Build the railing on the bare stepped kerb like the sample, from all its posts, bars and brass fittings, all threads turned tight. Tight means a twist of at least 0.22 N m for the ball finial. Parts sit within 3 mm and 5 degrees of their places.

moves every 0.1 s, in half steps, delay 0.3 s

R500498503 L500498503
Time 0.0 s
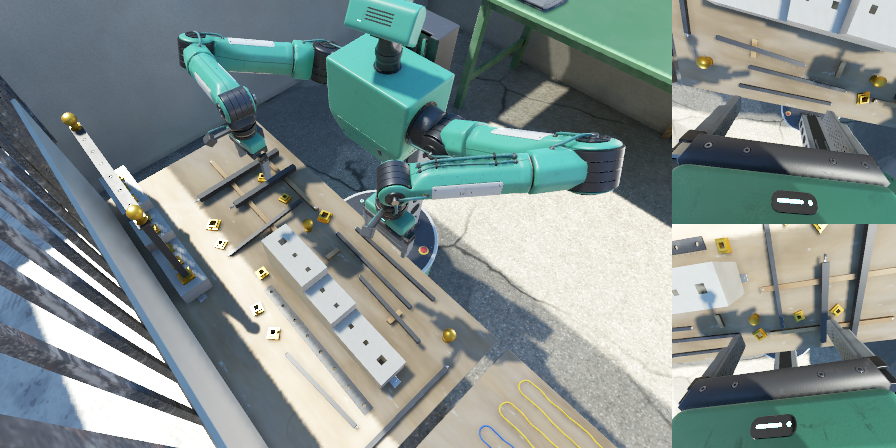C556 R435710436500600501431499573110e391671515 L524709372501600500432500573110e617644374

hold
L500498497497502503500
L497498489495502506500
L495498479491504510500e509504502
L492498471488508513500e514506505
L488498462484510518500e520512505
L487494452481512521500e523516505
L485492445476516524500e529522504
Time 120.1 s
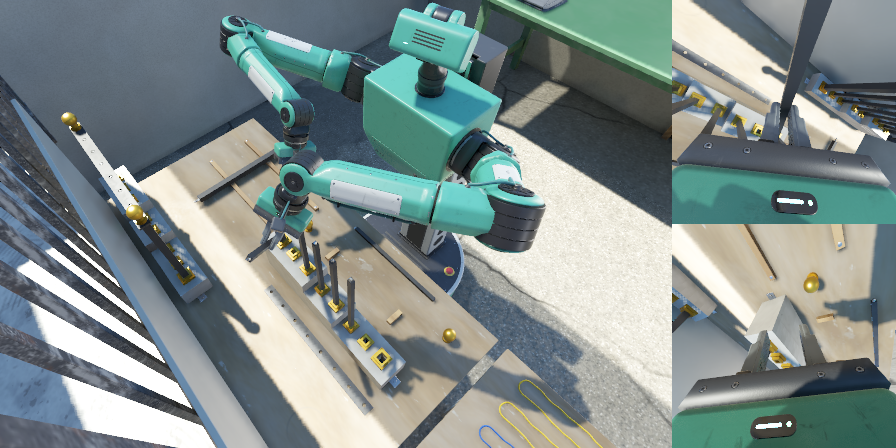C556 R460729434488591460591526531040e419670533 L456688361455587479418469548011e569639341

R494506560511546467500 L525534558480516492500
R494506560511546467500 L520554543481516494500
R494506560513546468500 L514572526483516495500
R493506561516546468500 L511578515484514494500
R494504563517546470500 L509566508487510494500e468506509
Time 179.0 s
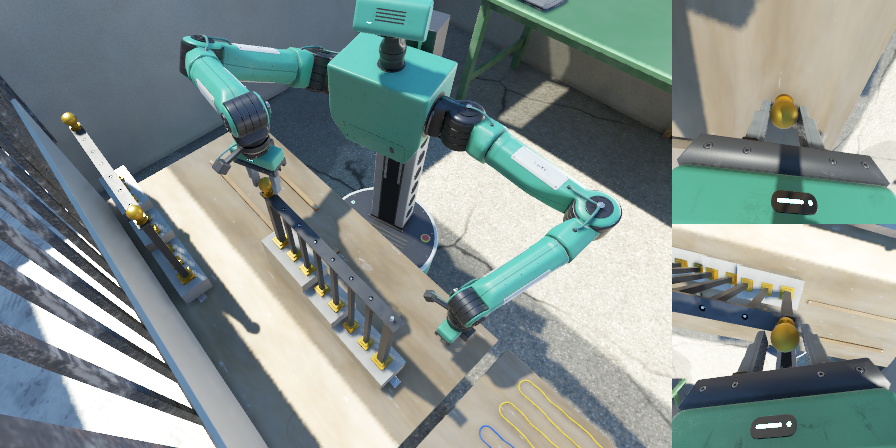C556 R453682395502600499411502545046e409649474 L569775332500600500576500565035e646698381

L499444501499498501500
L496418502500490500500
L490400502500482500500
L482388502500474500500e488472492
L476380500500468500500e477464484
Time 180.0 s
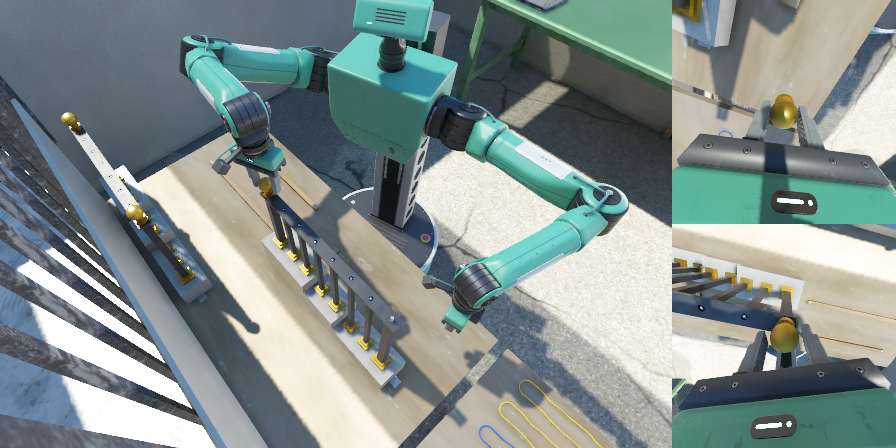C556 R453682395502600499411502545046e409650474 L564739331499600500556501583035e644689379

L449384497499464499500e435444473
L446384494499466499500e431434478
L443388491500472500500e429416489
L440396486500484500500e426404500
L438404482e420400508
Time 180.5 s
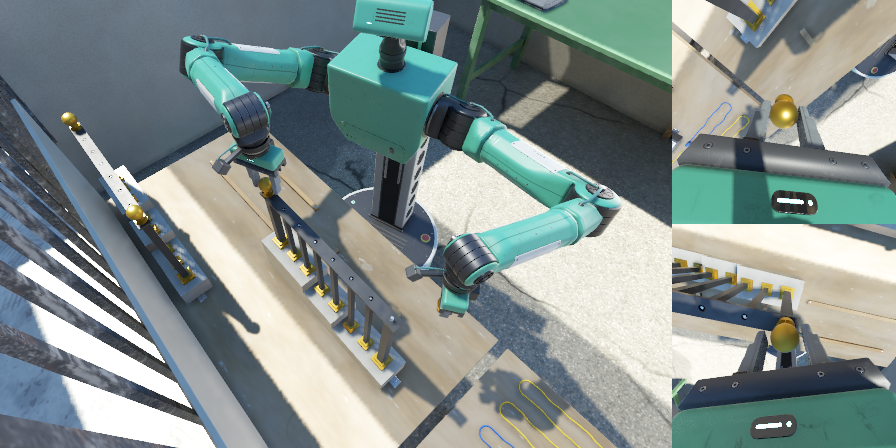C556 R453682394502600499411502545046e409649474 L551704329500600500519500598035e627674372

L438422476497498500500e415418507
L439438472e412438504
L440458467e411456503
L442472466e411474497
L450488468e420494492
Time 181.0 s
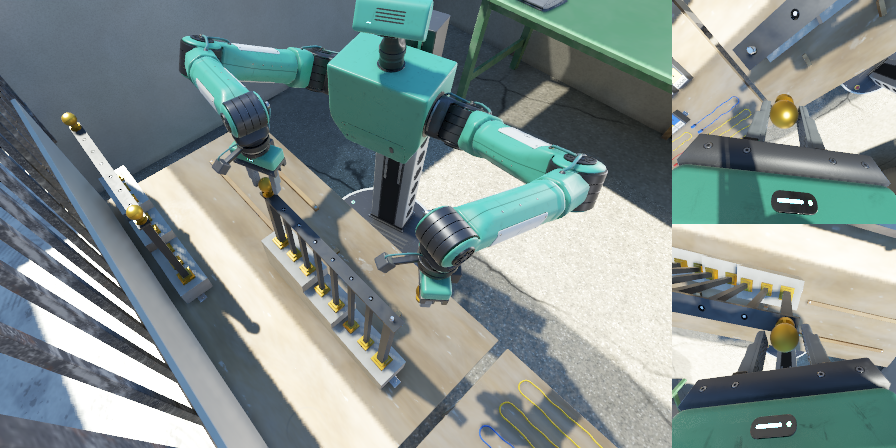C556 R453682395502600499411502545046e409649474 L534680323500600500508500600035e606651373

L462498473e437502491
L481502488e463504493
hold
L502496504
hold
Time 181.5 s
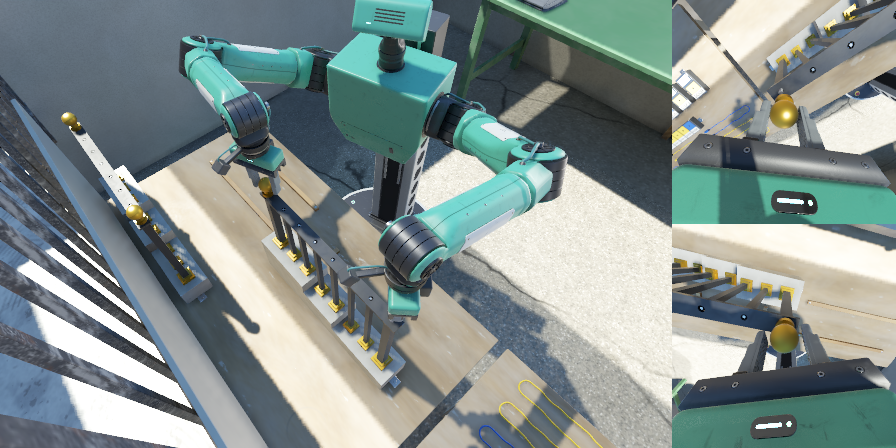C556 R453682394502600499411502545046e409649474 L521675314500600500508500600035e590647373

L499498504
L499502504
L500506503
L503508503499500501500
L503508503
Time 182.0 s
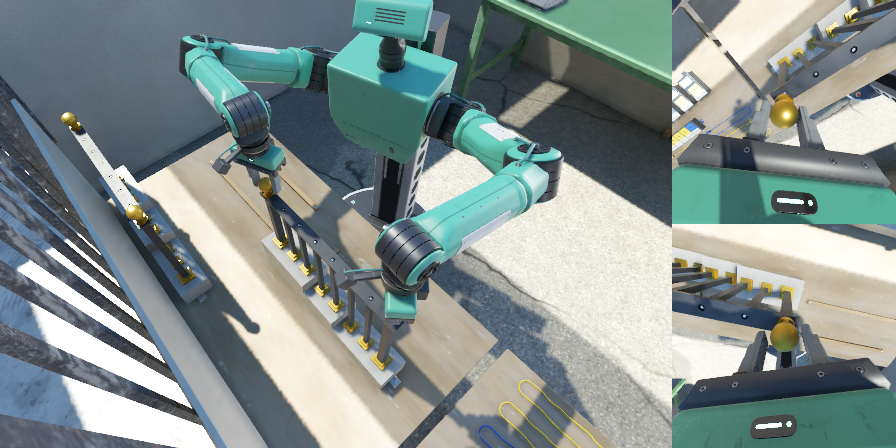C556 R453682395502600499411502545046e409649474 L521676314500600499508501600035e589647372

L500506503500506500500
L499506504500516500500
L499506504499522499500
L502506504499526499500
L502506504500526500500
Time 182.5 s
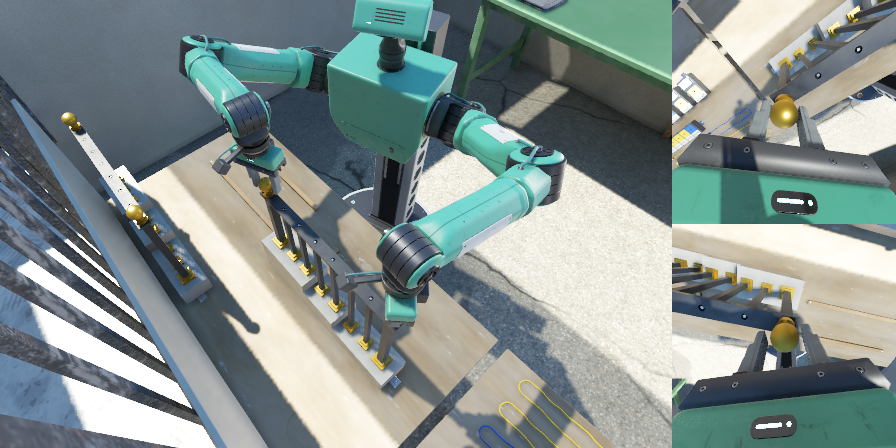C556 R453682395502600499411502545046e409649474 L521679313499600499511501599035e591649372

L499506504500526500500
L499504504500526500500
L499504504500526500500
L499502504500520500500
L499498504500510500500
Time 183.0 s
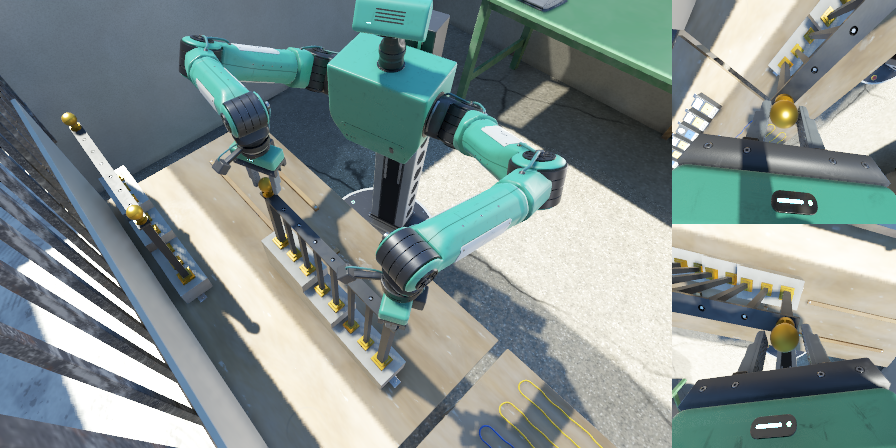C556 R453682395502600499411502545046e409649474 L521681313500600499533501595035e592650371

hold
hold
R500496503501500501483 L500496503
R499494504503508503500 L502496504501508499500
R499496504503548503500 L502496504501548499500
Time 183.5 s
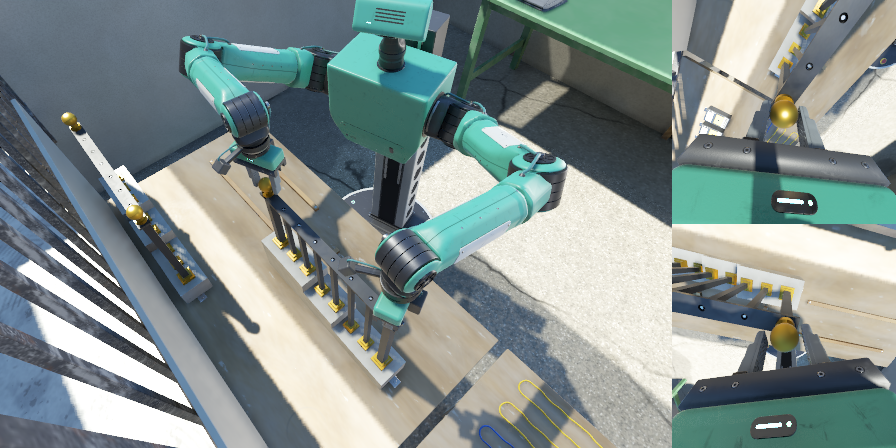C556 R453682395502600499411502545046e409649474 L521682314499600499546501589035e592651370

R499496504501586501500 L500496506501584499500
R499496504500578500500e510480507 L500496506501576499500
R499496504500554500490 L500496506501552499500
R499496504500540500500 L502496504501538499500
R500496506500538500500 L502496504501538499500
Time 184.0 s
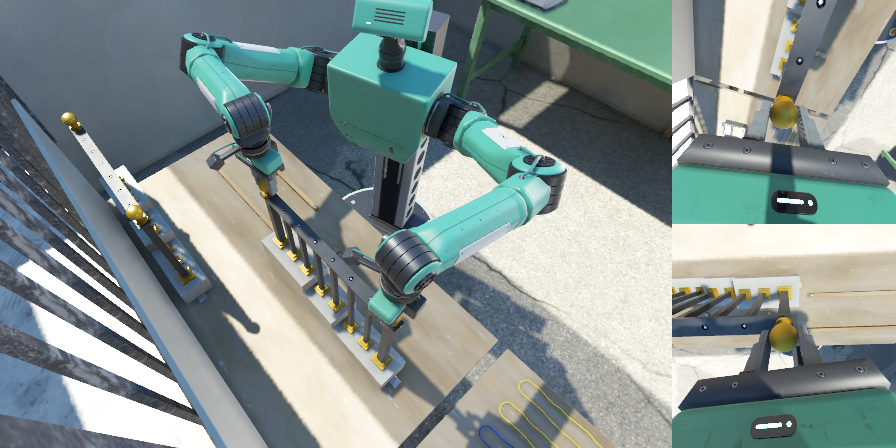C556 R453682394501600500431500572035e410647475 L521682313499600499573501568035e592653370

R500496506500538500500 L500496506501538499500
R499496504500536500500 L500496506501538499500e487498499
R499496504501536501500 L500496506500536497500
R499496504501538501500 L500496506500536497500
R500496506500538500500 L502496504500538497500
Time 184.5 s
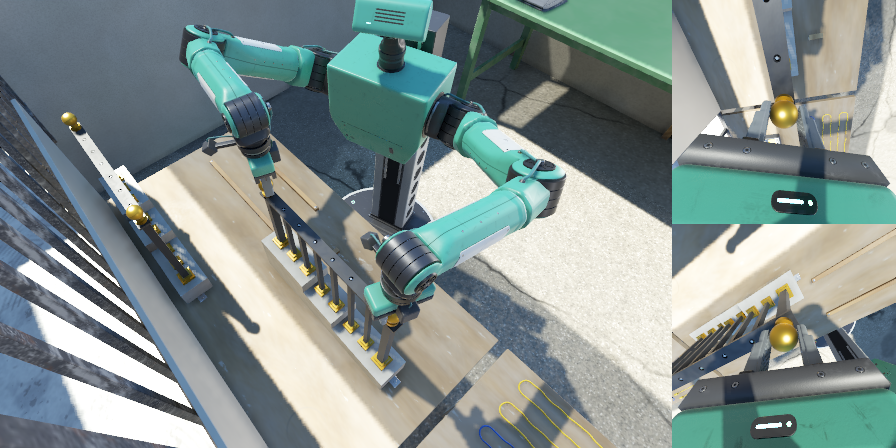C556 R453682395501600500471500596035e412643477 L521682313499600500596501529035e592654369

R500496506500538500500e511488502 L502496504500536497500
R499496504500538500500 L500496506500536497500
R499496504500542500500 L500496506500542497500
R500496506501570499500 L499496504501570499500
R500496506501592499500e520474505 L500496503501592499500
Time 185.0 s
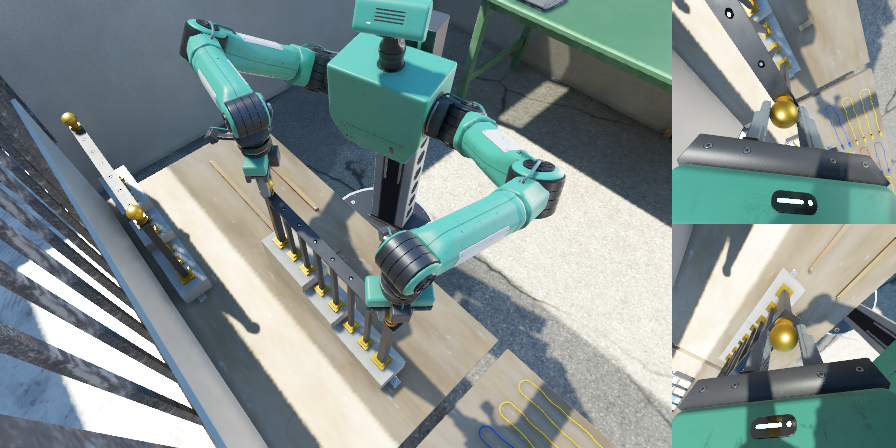C556 R453682395500600500503500600035e413640478 L521682313500600500600500497035e592654369

R500496506501578501500 L500496506499578499500
R500496506501552501500 L500496506497552500500
R500496506501542499500 L500496503500540500500
R500496506501538499500 L500496503500536500500
R500496506501536499500 L500496506500536500500
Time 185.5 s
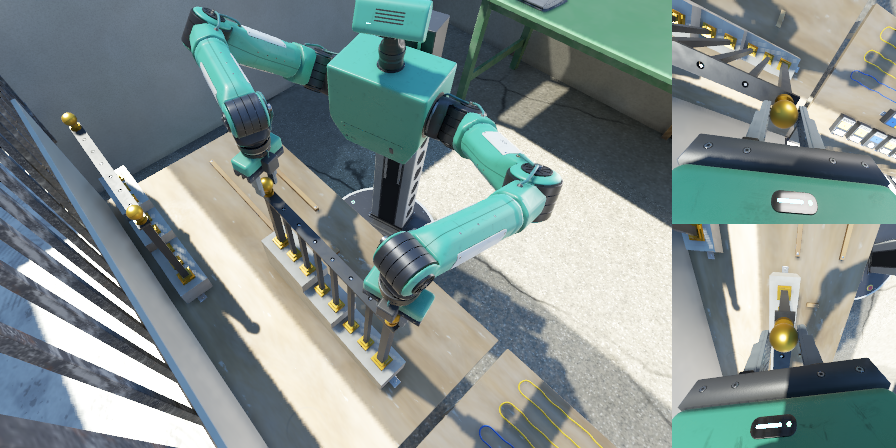C556 R453682395500600500565500576035e417634480 L521682314500600500576500435035e591656368

R502496504500542500500 L500496506499542501500
R502496504500570500500e520480502 L500496506499570501500e494502497
R500496506500598497500 L500496506500598500500
R500496506499610499500e531468507 L500496506500610500500e492494500
R502496504500614500500 L499496504500612500500e492490503
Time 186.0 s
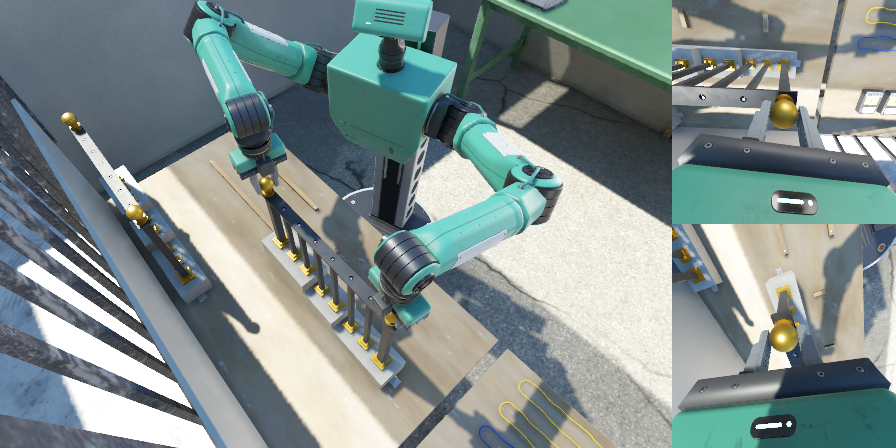C556 R453682395500600501587500549035e419632481 L521682314500600500551500414035e591657367

R502496504500614500500 L500496506500612500500
R500496503500614500500 L502496504500612500500
R500496503501614499500e524486498 L500496503500612500500
R500496503500608500500e504502493 L499496504501608499500e489498501
R499496504500580500500 L499496504501580499500e489488506
